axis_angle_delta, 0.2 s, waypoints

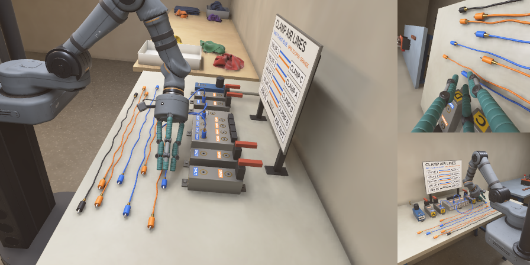R 545 -220 867, 1 -70 -71, -87 34 -35, 28. Base. Camera 603 -795 1362, 3 84 -54, 100 2 10

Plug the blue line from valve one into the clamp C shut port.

position: 0.1 -1.9 -1.5; rotation: -0.05 -0.09 0.99 0.7
base: 0.0 0.0 0.0
